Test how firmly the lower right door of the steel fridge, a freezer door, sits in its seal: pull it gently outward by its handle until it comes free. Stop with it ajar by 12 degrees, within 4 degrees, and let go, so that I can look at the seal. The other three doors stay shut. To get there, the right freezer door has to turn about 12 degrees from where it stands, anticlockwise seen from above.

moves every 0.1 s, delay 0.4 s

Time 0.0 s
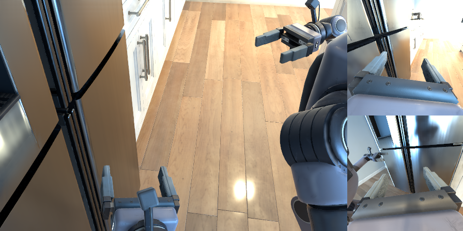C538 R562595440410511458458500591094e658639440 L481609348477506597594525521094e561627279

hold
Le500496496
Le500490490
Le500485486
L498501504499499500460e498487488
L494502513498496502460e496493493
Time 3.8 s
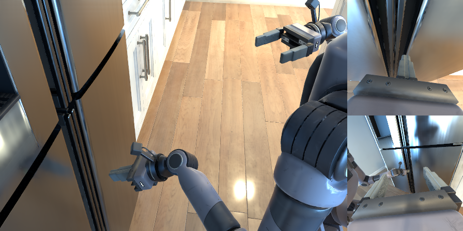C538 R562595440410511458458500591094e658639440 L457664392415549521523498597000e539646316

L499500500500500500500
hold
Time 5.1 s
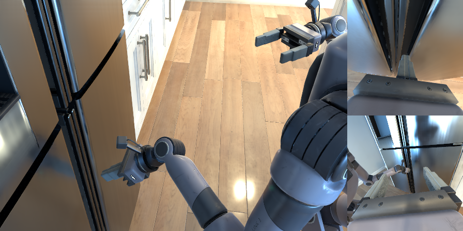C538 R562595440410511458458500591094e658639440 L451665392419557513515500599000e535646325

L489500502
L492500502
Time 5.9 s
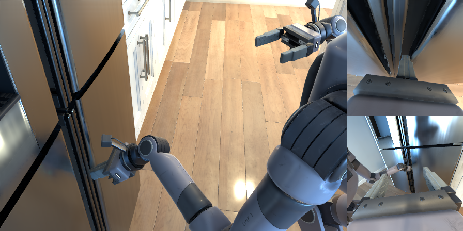C538 R562595440410511458458500591094e658639440 L443665394419557513515500599000e528645328

hold
hold
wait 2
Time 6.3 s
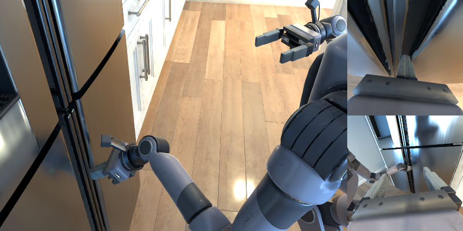C538 R562595440410511458458500591094e658639440 L443665394419557513515500599000e528644328

hold
hold
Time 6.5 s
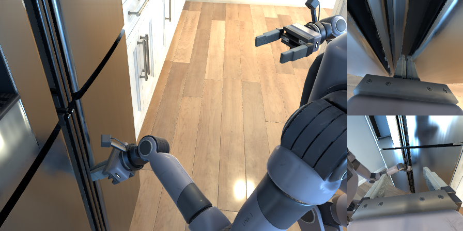C538 R562595440410511458458500591094e658639440 L443665394419557513515500599005e528644328

L501500500500500500511
L502500500
L503500500500499500500
L505500499
L507500499500498500500
L510500499
L512500499500497500500
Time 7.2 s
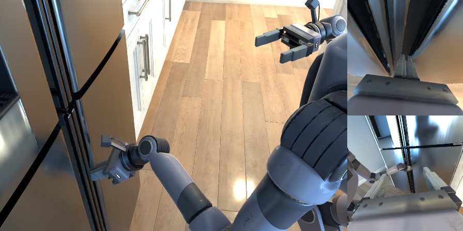C538 R562595440410511458458500591094e658639440 L443665394419557513515500599005e528645328

L515500498500497500500
L517500498500496500500
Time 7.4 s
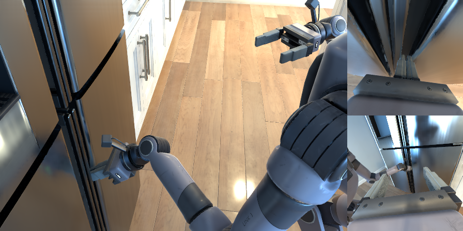C538 R562595440410511458458500591094e658639440 L443665394419557512515500599006e528645328

L517500499499496500500
L516500499499496500500
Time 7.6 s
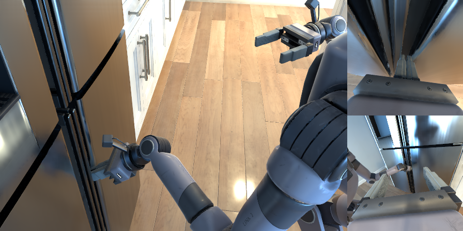C538 R562595440410511458458500591094e658639440 L443665394419557512514500599005e529645329

L514500499499497500500
L514500500499497500500
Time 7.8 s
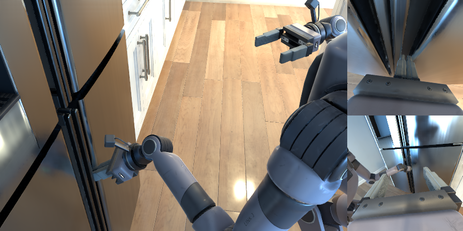C538 R562595440410511458458500591094e658639440 L445665393418557510512499599005e530645329

L515500500499497500500
L516500500499497500500e508501502
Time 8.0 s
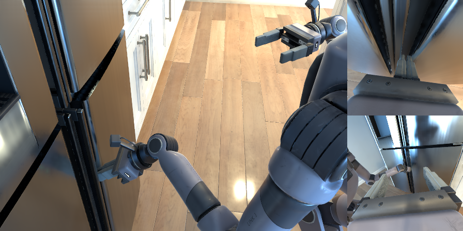C538 R562595440410511458458500591094e658639440 L448665393418557507509499600005e533646330

L515500500499497500500e507501502
L514500501499497500500e507501502
